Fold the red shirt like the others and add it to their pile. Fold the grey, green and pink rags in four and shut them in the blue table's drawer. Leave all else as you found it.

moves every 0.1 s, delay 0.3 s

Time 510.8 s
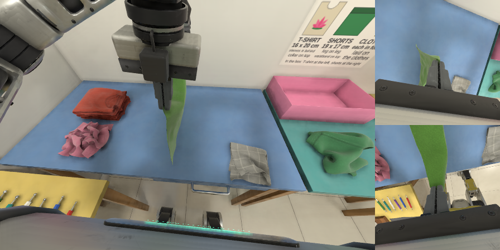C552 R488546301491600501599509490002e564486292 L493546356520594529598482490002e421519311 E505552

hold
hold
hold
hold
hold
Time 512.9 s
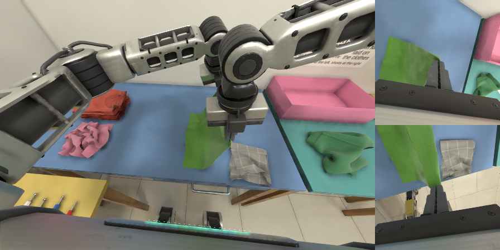C552 R531574298519598500598481492002e587494289 L536574353535587534593465492002e447536315 E505552

R513518499501499494500 L512519499
R504506500 L504506500
hold
hold
hold
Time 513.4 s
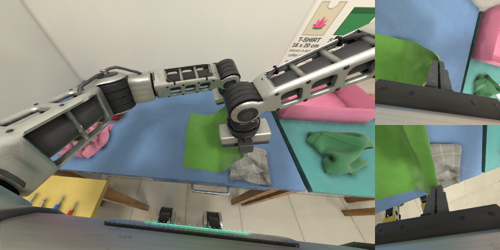C552 R544591297534594500594466492002e587501292 L549591351542583537590458491002e457545312 E505552

hold
L499499500500499499500
hold
L500500500500500500500
hold
hold
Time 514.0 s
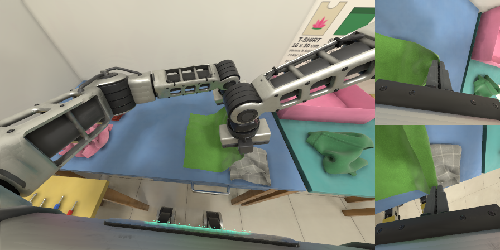C552 R544591297534594500594466492002e587502293 L549591352542583537590458492002e457545312 E505552

hold
R498500500 L498500501
R490500499 L490500503500500501500
R481500499501500500500 L482500505500500502500
R477500500 L478500506500500503500
R477500501501500500500e477499508 L477500506500500504500
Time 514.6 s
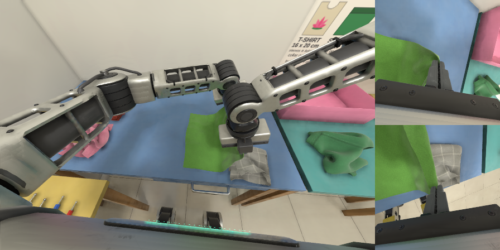C552 R544591297534594500594466492002e587502293 L548591352542583537590458492002e456545312 E505552

R478504500502499502500e478500507 L479503505499501503500e484496502
R478507500504499503500 L480507505498502502500
R478509501504500504500 L480510505498502502500
R478509501504500504500 L480511504497502502500
R478509501504500504500 L480509504497502502500
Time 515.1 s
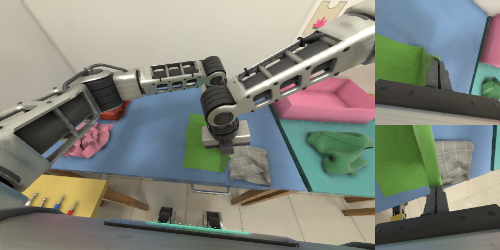C552 R532592297533594504594467492002e576502297 L537592355537585536593463492002e448544313 E505552

R478510500504499503500 L480509504497501501500
R480512501 L481512504498501500500
R482514501501500499500 L483515503498502499500
R483515501500501498500 L484516503498502499500
R483516501500501498500 L484516504498501499500
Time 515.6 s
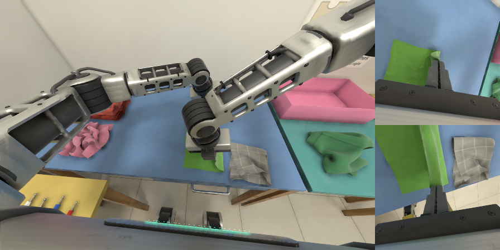C552 R520598297527596511596474490002e566506301 L526597357536588531593465490002e440546313 E505552

R483516501500500498500 L484516503498501499500
R484516501500500497500 L484515503498501498500
R486515501 L487515503498501497500
R489515500499500498500 L490515502498500497500
R491515500499500498500 L491515501499500497500e491505496
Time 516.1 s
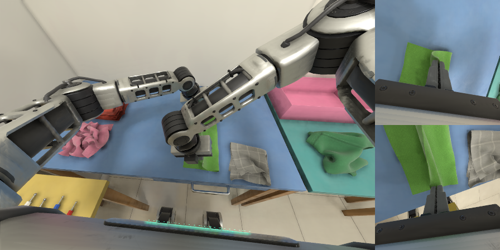C552 R510606298531594511595470489002e553514304 L517606359538589526592463489002e433550311 E505552

R491513500500500498500 L491514501499500497500
R494508500 L494509501
hold
hold
hold
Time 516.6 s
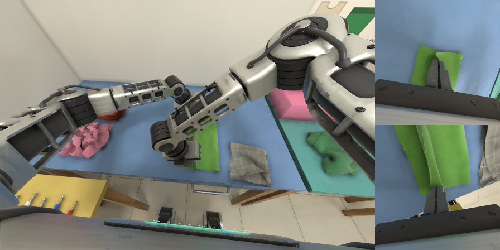C552 R504614298535593510593466489002e544521304 L512614360543587523590458490002e428554308 E505552

R491505499e498516501 L492504504
R484510498 L485509508
R486513497e492528498 L486513508
R490513497500500500510e500527499 L491513505500500500510
R495508497e500517499 L495508504500500500509
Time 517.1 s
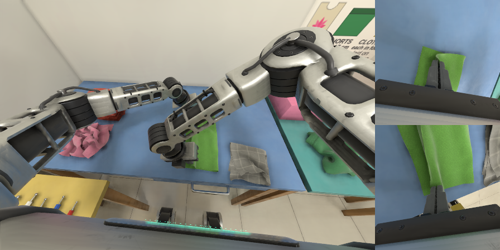C552 R502616298535593510593466489002e543525304 L509616361543587523590458490002e427556308 E505552

R497501499500500500510 L497501502500500500518
R497498499 L498497501
R497498499 L497498501
R492498499e498506499 L492499502
R486499499e494514497 L487500503
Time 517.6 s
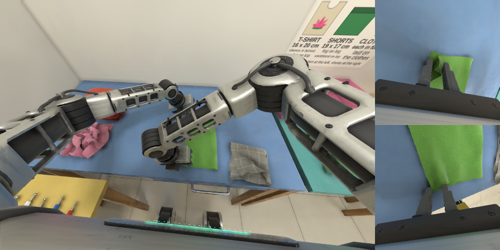C552 R498619297535593510593466489022e541534303 L505619363543587523590458490023e426557307 E505552

R483500498e490512496 L485500504
R485499498 L485498504
R488491499500500504500 L488491503500501502500
R492482500501500508500 L492482501499501505500
R494477501501500509500 L494477501498501506500
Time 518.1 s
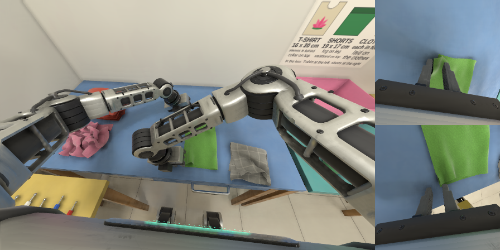C552 R492619296535593510593466489022e538538302 L499619365543587523590458490023e423556306 E505552

R494479501501500508500 L494478501498501506500
R496487500501500505500 L496487500
R498496500500500502500 L499496500
hold
R500500500
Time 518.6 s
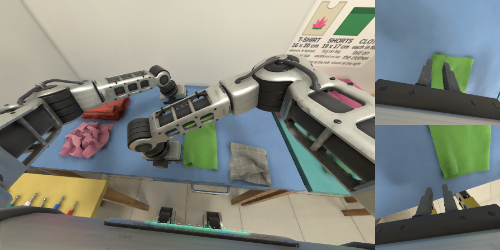C552 R487609297523597512597478489022e542533303 L495609366536591520593465489023e421550308 E505552

hold
hold
hold
L501501500
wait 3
R512497511500493502504 L501498500500506502503
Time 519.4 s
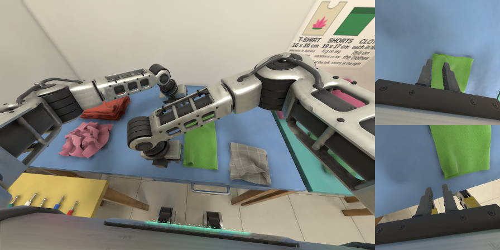C552 R487609296522597511597479489022e542533304 L495609366536591520593465489023e421550308 E505552

R524494521501487504508 L502497501500512504507
R529493525501485505500 L504496502501515505500
R528493524501485504503 L503497502501515505504
R528493525501485504500e541487497 L502497502500515504500
R528492525501484504504e541486495 L503497502500515504503
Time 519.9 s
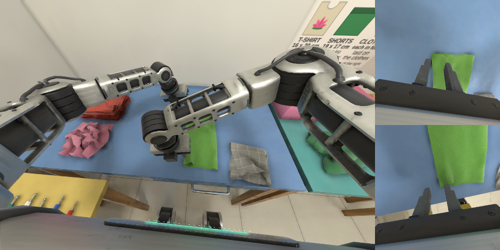C552 R494607302517598515599483501030e550531304 L496608366534592516593469478030e423549309 E505552

R529492524500484504500e541489492 L503497503500514505500
R528493524500485504504e540492490 L503497502500514505504
R528493524501485505500e539493487 L502496502500514504500
R528493524501485505504 L502496503500515504504
R528493523501485504500 L502497502500515505500
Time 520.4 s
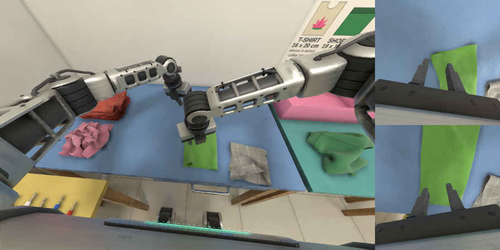C552 R510603315504598519595491530041e573524302 L498606367530595507585477453041e430547311 E505552

R527491524501485504503 L503496503501514505503
R528492524501485504500 L502497502501514504500
R526493524501484504500 L502497502500515504500
R516498524500483503500 L504498501500516504500
R505503524499483501500 L507499499501516504500
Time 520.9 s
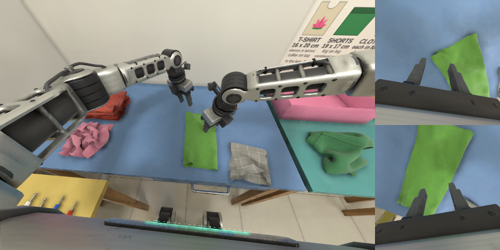C552 R525599328489598519583498555048e593522294 L499604369523597501570484431048e439544313 E505552

R500504524499483500500 L507500498502517503500
R499504524500483500500 L506500498502517503500
R500505524500483500500 L506500498502517503500
R500504524499482500500e485506510 L507500499501517503500
R501504524499482500500 L506500499501517503500
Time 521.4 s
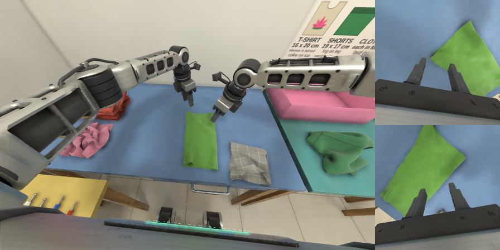C552 R531598342480597514562502578048e597524292 L502603368516599496546489412048e448542314 E505552

R501504525500483500500 L507499498501517503500
R500504524500483501500 L507499499502517503500
R500504524500483501500 L507500499502517503500
R501504525500483500500 L507500498501517503500
R501504523500484500500 L506500498501516503500
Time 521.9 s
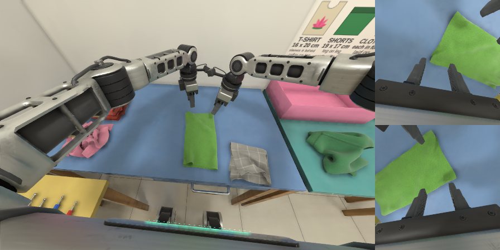C552 R531601355477597505534503594048e588529297 L505603367509599495516493402048e457541313 E505552

R500503514500490500500 L504500499501510502500
hold
hold
hold
R501500500500500500500
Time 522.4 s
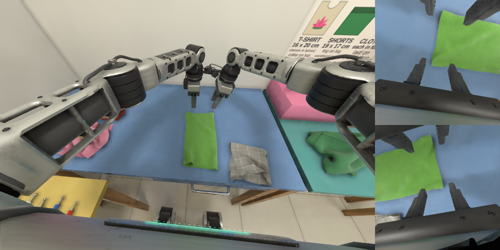C552 R531603365475597498509505600048e574535302 L508603367503600495491496401048e464539311 E505552

hold
R500502500 L500502500
R500509500e499507500 L500509500e499505501
R500517500e499516500 L500518500e499515501
R500522501e500521500 L500522501e500521500
R500521500e500521500 L500521500e500521500
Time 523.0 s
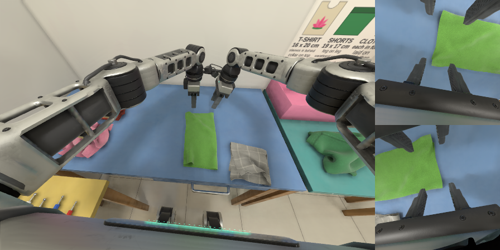C552 R531603365475597498509504600048e574535302 L508603367503600495491496400048e464540311 E505552

R500516500e500517500 L500516500e499517500
R500509500e500509500 L500508500e499510500
hold
hold
hold
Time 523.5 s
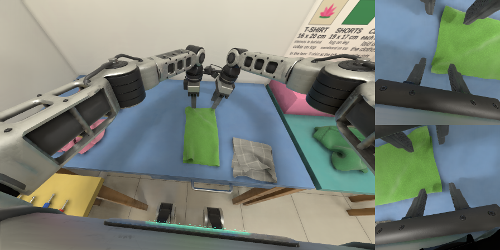C552 R531603365475597498509505600048e574535302 L508603367503600495491496400048e464539312 E505552

hold
R499514500 L499515500
R499526500 L499527499500501501500
R499523500500500499500 L500523499
R499511500500500499492 L500511499500500501493
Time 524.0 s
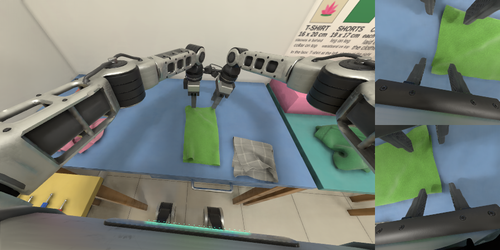C552 R531603365475597498509504600048e574534302 L508603367503600495491496400048e464539312 E505552

R500503498 L500504498
R500502496500500500491 L500503496500500500484
R500502495 L500503495
R500503495500500500492 L499503495500500500487
R500503495 L499503495
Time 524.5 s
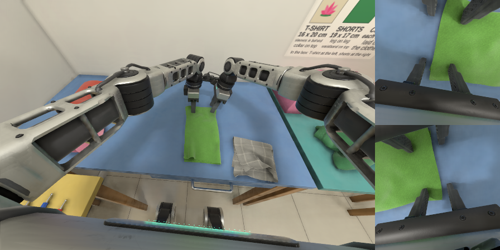C551 R531611365476597498509504600040e571539302 L508611367502600496491496401048e469543310 E505552

R500503495499500500492 L499503494500500500492
R500503494 L499503494
R500503494500500500492 L499504495499500500492
R500503493500500500492 L499503494499500500492
R501503493500500500494 L498503493
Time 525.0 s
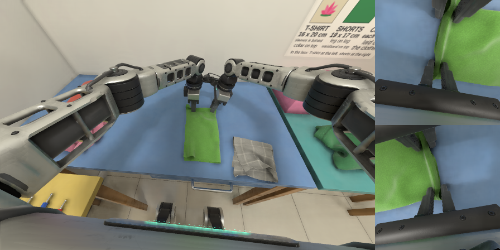C551 R531610363476597498509504600017e574539301 L508611364502600496491496401016e462543312 E505552

R501503495499500500495 L498504495
R502503498499500499495
R502503499499500499495
hold
hold
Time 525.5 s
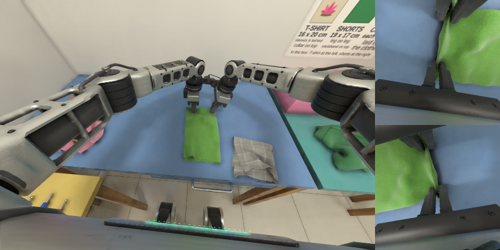C551 R530610360475597499509504600010e578538300 L508611361502600496490496401009e458544312 E505552

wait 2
R504495497 L498495497500499498500
R505487495 L497486495500499496500
R505482494501500500500 L497480495500500495500e477490505
R505480493 L498479494500500495495
R503480491501500500500e515485495 L499480491500500496500
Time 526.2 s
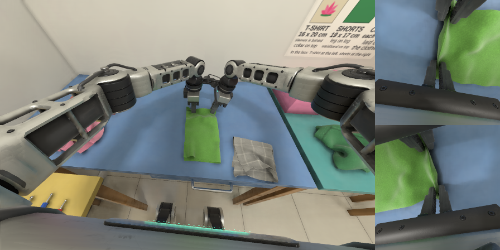C552 R530609359476597498509504599004e578537300 L508610361503600496491496401008e455544313 E505552

R500481488502500499490e514482495 L498481488501500498500
R500481487502500499500 L498481487502500500500
R500482488502500500500 L498482488502500500500
R501490492 L498490492501500500500
L499496498
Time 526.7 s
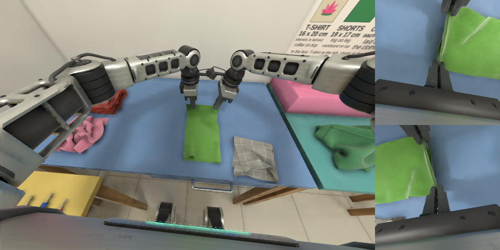C552 R532600355476597500509502600004e587530297 L507600356511599497491498400003e443539314 E505552

R501500500
hold
hold
hold
R500493490501500499500 L498493491501500500500
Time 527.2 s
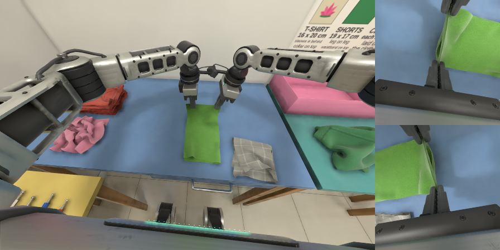C552 R532595351476597502509500600004e590528296 L507595353511599499491500400003e440538315 E505552

R500485480502500498500 L498485482502500499500
R500481476502500498500 L498481478502500498500
R500483476502500499500 L498482477502500498500
R500487474502500499500 L497487475502500499500
R499491471502499499500e512489490 L496491472502500499500
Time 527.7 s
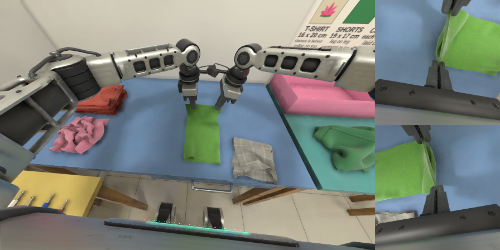C552 R531593348477597503509499600004e593525294 L506593350512599500491501400003e436536314 E505552

R499493470e512489489 L496493470502500500500e485496497
R499495470502500500500 L496495470
R499501469503500499500 L496501469503500501500
R499509468503500499500 L496509469504500500500
R499513469504500499500 L496513469504500500500
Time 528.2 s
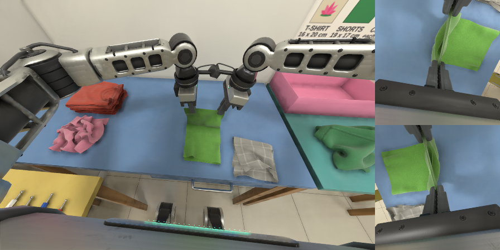C552 R530585334478597508509494599004e601519288 L505585336515599505491506401003e427534313 E505552

R499515470504500499500 L496514470504499500500
R499518473504500499500 L497518473504499500500
R499522477504500499500 L497522477504500500500
R500524479505500499500e501509500 L497524479505500500500
R500524480504500499500 L497523480505500500500
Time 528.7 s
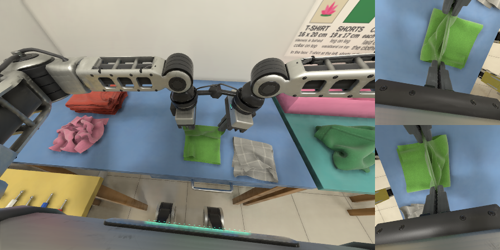C552 R529588316479597515509487599004e607519283 L504589318516598512491514401003e423536312 E505552

R500523482502500499500 L497523482
R500522485 L498522486e502509499
R501515491 L498514492e503505499
L499505497
hold
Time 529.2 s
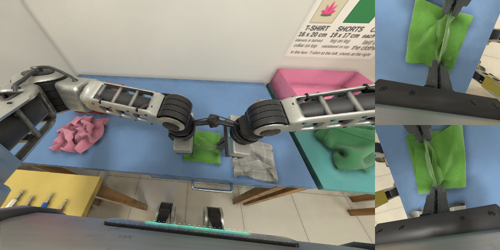C552 R528600304479595522508480598004e607525283 L503600307517597519491521403003e423543310 E505552

hold
R502505498 L499505500
R502508496 L499508499500500501500
R502510494 L500509498
R502509493500501500510 L500509498500500501510
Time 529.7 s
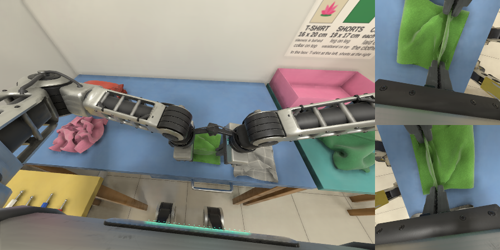C552 R527604302479595522508480598004e607528283 L502604304517597519491521403003e423545310 E505552

R502506493498500500500 L499506496498500501500
R501502493495500500513 L499503493495500501523
R499500493494500500500 L500500493494500501500
R499499493494500500513 L500499493494500501514
R499499493494500500500 L500499493494500500500
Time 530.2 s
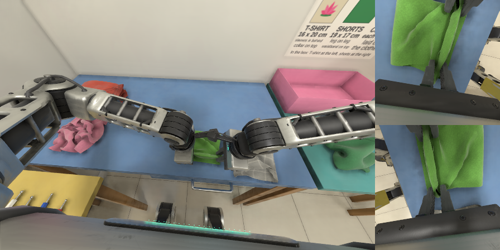C552 R528607299479595522509480598014e607531283 L502607303516597519491520403013e424547310 E505552

R499499492494500501500 L499499492494500500500
R499498488494500501500 L498499488494500500500
R499498486495500500500 L499498485495500501500
R499498490 L500498490
L500499496499500500500
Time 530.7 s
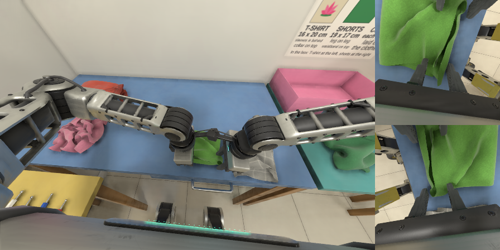C552 R528607294478597510509492599040e607530283 L502607299515599507491508401040e423547310 E505552

hold
hold
R500484497498500500500 L500483497498500500500
R501468495496501500500e504478496 L498468496497499500500e500491502
R504468500497506500500 L488469500498495500500e486481501
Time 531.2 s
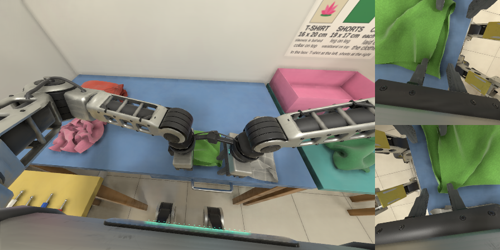C552 R527606290478597506509496600040e607530283 L502607295514599502491503400040e424548309 E505552

R508477506499511499500 L478478506499491499500
R510482509499514498500 L474481510500489499500
R511482509499514498500 L474482510500489499500
R511481509500514498500 L474481510500489499500
R511482509500514499500 L474482510499488499500
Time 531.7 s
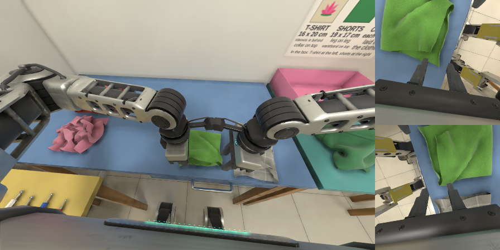C552 R529594291479598504518500598040e610521280 L497594295515599500498501400040e418541309 E505552

R511482509499514499500 L474482510500488499500
R511483509499514498500 L476483509500490499500
R506489505 L485490505500494500500
R502497502500503500500 L495497502
R501500501500501500500
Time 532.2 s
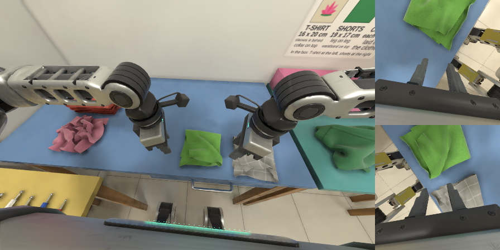C552 R535584295483598508543500590040e614517275 L482584300517598504520500402040e401535301 E505552

R500500500
B498500500
B490500500
B475500500
B461500500
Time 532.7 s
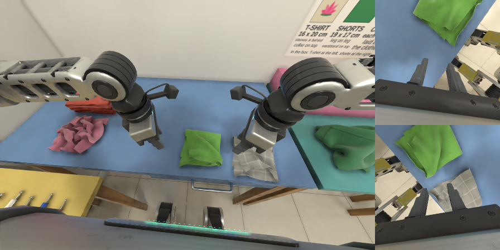C552 R537581297485599509551500586040e614515274 L479581302517598505525500403040e397533299 E505552

B454500500
R500500499 B457500500
L500500501 B469500500
B486500500
B498500505
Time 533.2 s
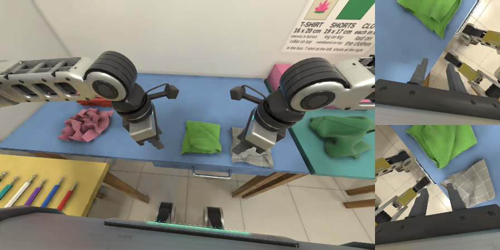C552 R537581297485599509550500586040e614515271 L479581302517598505525500403040e397533296 E505552

B502500514
B502500526
L499500499 B501500537
R499500500 B500500547
B499500556
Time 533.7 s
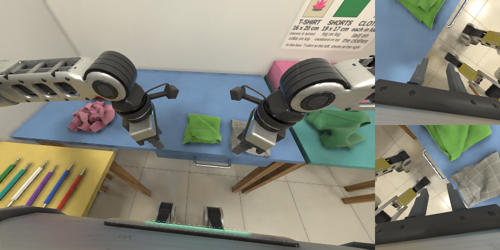C552 R537581297485599509550500586040e614515274 L479581302517598505525500403040e397533298 E505552

R499500500 B499500564
R499500500500499500500 B500500569
L499500500 B500500573
B500500576
R500500500 L500500499500499500500 B500500578
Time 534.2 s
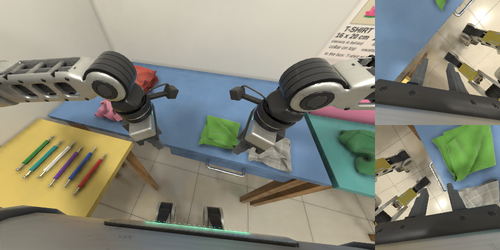C552 R537581297485599509550500586040e614515274 L478581302517598505525500403040e397533299 E505552

L500500500 B500500577
B500500575
B500500571
B500500565
B500500557
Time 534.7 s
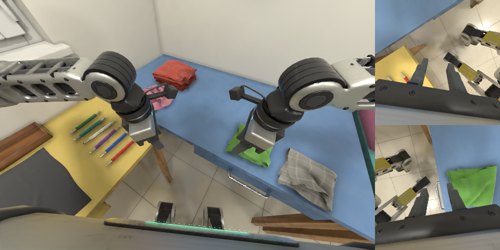C552 R537581297485599508550500587040e614515274 L478581302517598505526500403040e397533298 E505552

L501500500 B500500549
B500500540
R501500500 B500500530
B500500519
L501500500500501500500 B500500506
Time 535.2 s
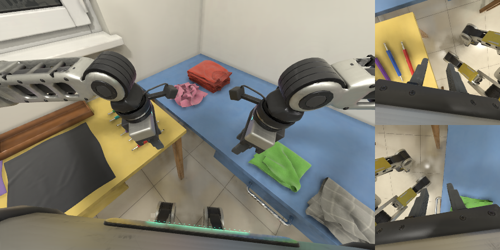C552 R537581297485599508550500587040e614515274 L478581302517598505526500403040e397533298 E505552

R501500499500501500500 B503500492
B510500476
B517500461
L501500501 B522499448
B526498439
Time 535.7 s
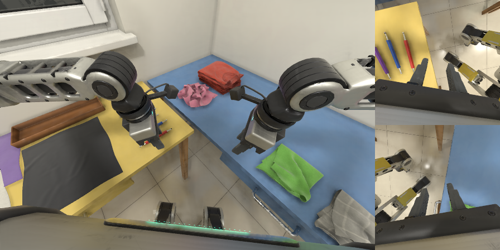C552 R537581297485599508550500587040e614515274 L479581302517598505525500403040e398533300 E505552

R501500500 B528498433
B528499432
B527499436
L500500500 B523499444
B518499455
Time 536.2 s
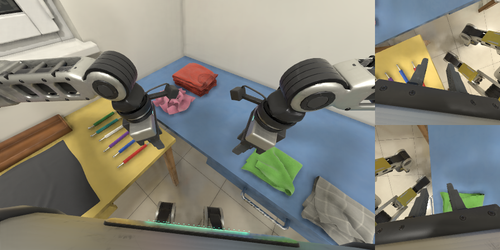C552 R537581297485599509550500586040e614515274 L479581302517598505525500403040e397533299 E505552

B512499470
B506499486
R499500500 L499500499
hold
hold
